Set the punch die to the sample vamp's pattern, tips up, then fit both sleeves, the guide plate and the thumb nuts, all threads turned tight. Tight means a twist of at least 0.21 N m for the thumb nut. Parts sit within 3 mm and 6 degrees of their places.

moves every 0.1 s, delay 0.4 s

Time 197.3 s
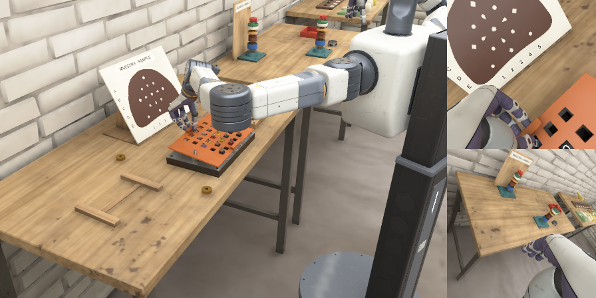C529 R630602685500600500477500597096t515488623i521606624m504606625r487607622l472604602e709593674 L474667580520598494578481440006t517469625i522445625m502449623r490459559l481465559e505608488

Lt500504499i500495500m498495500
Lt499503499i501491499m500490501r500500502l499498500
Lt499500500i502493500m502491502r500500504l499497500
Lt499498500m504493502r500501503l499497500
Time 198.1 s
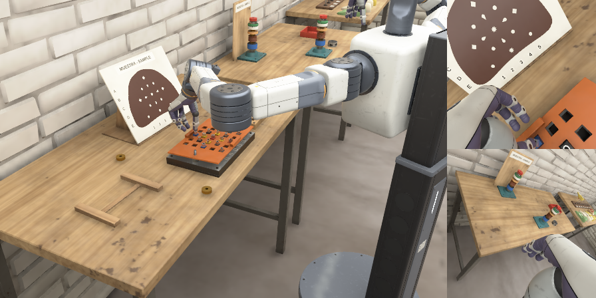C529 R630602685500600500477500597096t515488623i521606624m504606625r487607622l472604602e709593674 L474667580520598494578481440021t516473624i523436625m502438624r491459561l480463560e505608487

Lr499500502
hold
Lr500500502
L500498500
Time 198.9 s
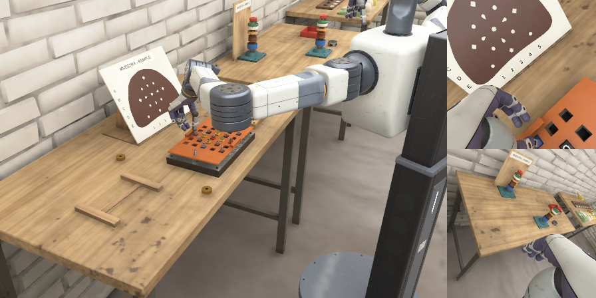C529 R630602685500600500477500597096t515488623i521606624m504606625r487607622l472604602e709593674 L474667580520598494578481440020t515471624i524435625m506436625r490459565l479461560e505608488

L500484500
L501488500
hold
L500498500
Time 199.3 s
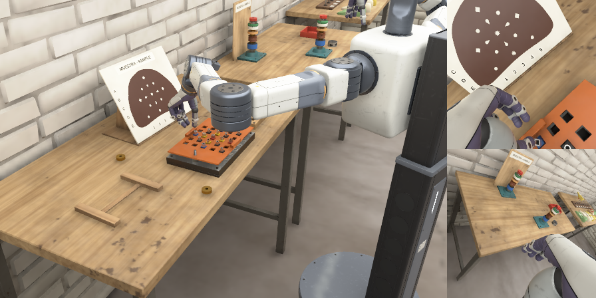C529 R630602685500600500477500597096t515488623i521606624m504606625r487607622l472604602e709593674 L474663580519598494578481440020t515471624i524435625m506436625r490459566l479461560e505608487

hold
hold
hold
hold
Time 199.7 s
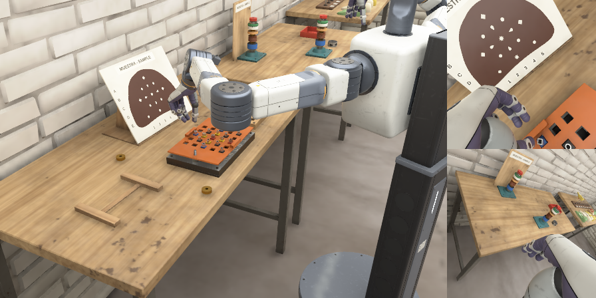C529 R630602685500600500477500597096t515488623i521606624m504606625r487607622l472604602e709593674 L474659580520598494578481440020t515471624i524435625m506436625r490459566l479461560e505607487

L500488499500499500500t500510500i500490500m500490500
L501476494500497500500t500511500m500489500
L505471477501492501500i500491500
L510477456501486502500
L513485439500478504500e535503452
Re498502501 L515493431500473505500e542508450
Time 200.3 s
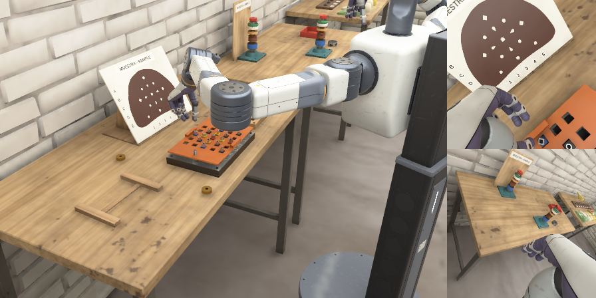C529 R630602685500600500477500597096t515488623i521606624m504606625r487607622l472604602e709593674 L474656580520598494578481441029t515475624i524431626m507431625r490459566l479461560e505607487

L515498429500469505500
L515500429499467505500
L516501429498465505500
L516502430498465505500e550507469
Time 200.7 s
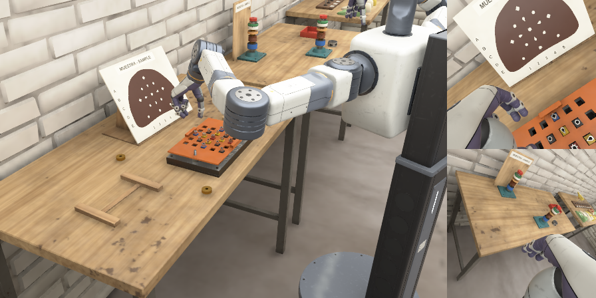C529 R630603685500600500477500597096t515488623i521606624m504606625r487607622l472604602e709593674 L478648563517599499590484459042t515482624i524425625m507425625r490459566l479461560e513607476

L515511433497466505500e548506474
L513522439497468504500e544504479
L510534451496473503500e532499487
L507540466497478502500e519497492
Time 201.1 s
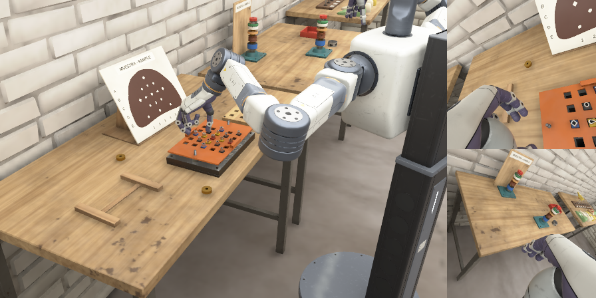C529 R630602685500600500477500597096t515488623i521606624m504606625r487607622l472604602e708593675 L484648536509600504600491501042t515482624i524425625m506425625r490459566l479461560e532610458

L505541481497483502500e502496500
L503539489498487501500
L501531496499492501500
L500524498499495500500
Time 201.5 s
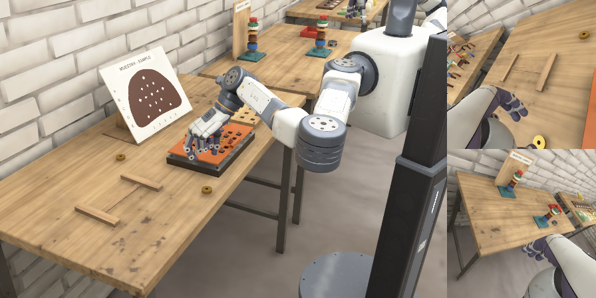C529 R631602684500600500477500597096t515488623i521606624m504606625r487607622l472604602e708593675 L488657514502600502592497540042t515482624i524425625m506425625r490459566l479461560e549611450

L500514500
hold
hold
hold
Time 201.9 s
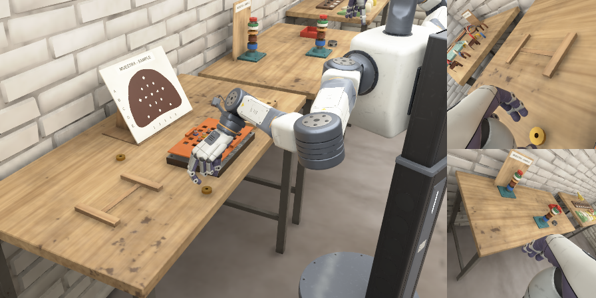C529 R630602685500600500477500597096t515488623i521606624m504606625r487607622l472604602e709593675 L489671510500600501584500554042t515482624i524425625m506425625r490459566l479461560e549610450

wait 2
L500507500
L501514500
L501517500
L501515500
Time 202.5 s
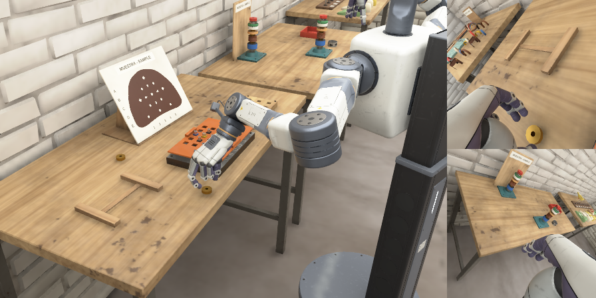C529 R630602685500600500477500597096t515488623i521606624m504606625r487607622l472604602e709593675 L489673510500600500583500555042t515482624i524425625m506425625r490459566l479461560e547610450

L500511500
L500507500
hold
L500501500
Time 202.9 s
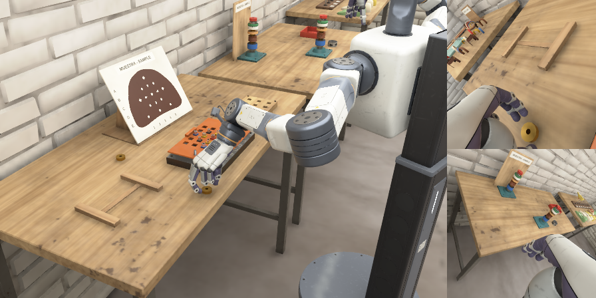C529 R630602685500600500477500597096t515488623i521606624m504606625r487607622l472604602e709593675 L489678510500600500583500555042t515482624i524425625m506425625r490459566l479461560e546609451

hold
hold
Lt500494500i500505500m500505500
hold
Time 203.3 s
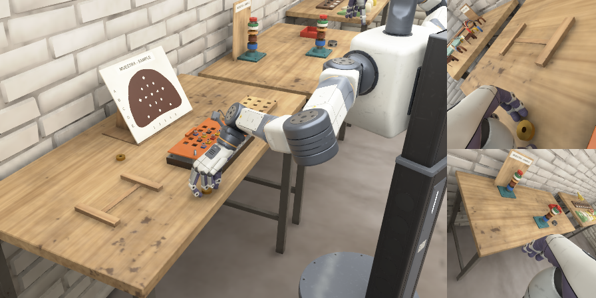C529 R630602685500600500477500597096t515488623i521606624m504606625r487607622l472604602e709593675 L490681510500600500583500555042t515482624i524425625m506425625r490459566l479461560e545609451

Li500505500
Lt500496500i500505500m500505500
Lt500496500i500505500m500505500
Li500505500
Lt499496500i500506500m500505500
Lt499501500i500501500m500505500
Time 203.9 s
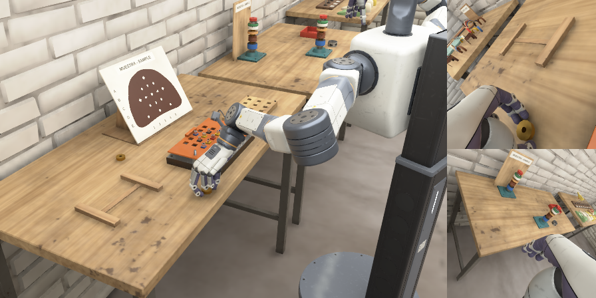C529 R630602685500600500477500597096t515488623i521606624m504606625r487607622l472604602e709593675 L489681510500600500583500555031t515476624i524430625m506429625r490459566l479461560e545609451

Lt500497499i500502499m500501499
Lt501491498i499504499m500502499r500500499l500500498
Lt502485496i499506498m500503498r500500497l500500497
Lt501489498i499505499l501500497
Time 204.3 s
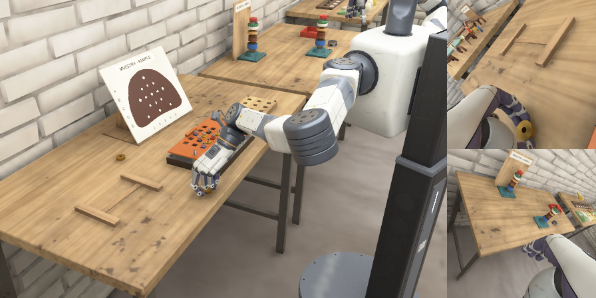C529 R630602685500600500477500597096t515488623i521606624m504606625r487607622l472604602e709593675 L489681510500600500583500555025t515474625i524435626m506434625r490459566l479461560e545609451

L500493500500499501500i499506499r500500497l501499497
L500481500t501490498i499507498m499505498r500500497e506504498
L499464503500498500500l500500498e505506498
L498450509500496500500t501489497r500500497l500500498e495507503
L494446523500494500500t501488497l500500498
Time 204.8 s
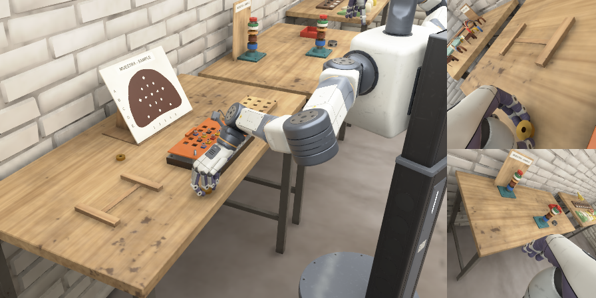C529 R630602685500600500477500597096t515488623i521606624m504606625r487607622l472604602e709593675 L490681510500600500583500555023t515473624i524435626m507435625r490459564l479461557e545609451

L489453540500492500500t501486496i499507498m500505498r500499497l500499498
L485468552500492499500i499508498m500506498r500499497l500499498
L484484556500492499500l500499498
L486496552500493499500r500499498
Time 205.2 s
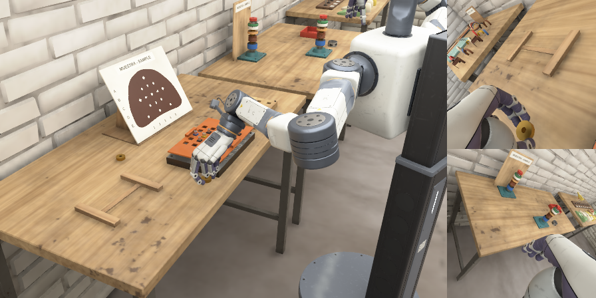C529 R630602685500600500477500597096t515488623i521606624m504606625r487607622l472604602e708593675 L489669511500600500582500558022t515473624i524435625m506435625r490459561l479461555e546611451

L489503544500495500500l500499499
L492507534500496500500
L494511524
L496510514
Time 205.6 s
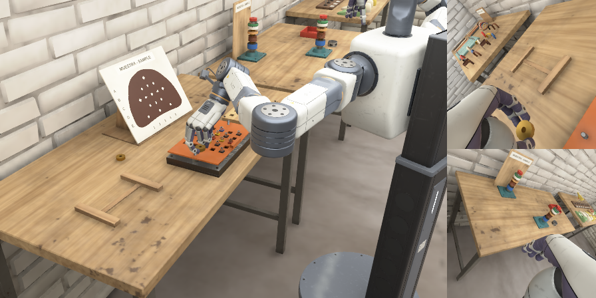C529 R630602685500600500477500597096t515488623i521606624m504606625r487607622l472604602e708593675 L484655528500600500575500566022t515472624i524435626m506435625r490459557l478459552e524610464

L498506506
hold
L500500499
hold
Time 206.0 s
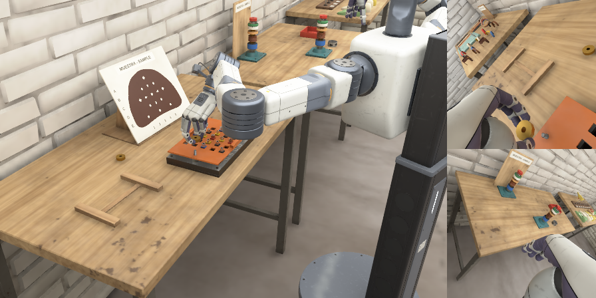C529 R630602685500600500477500597096t515488623i521606624m504606625r487607622l472604602e708593675 L481657543500600500571500570022t515472624i524435626m506435625r490458556l478458551e511608479

L500501500500500501500
L500504500500500502500
L501509500501500502500
L501512499
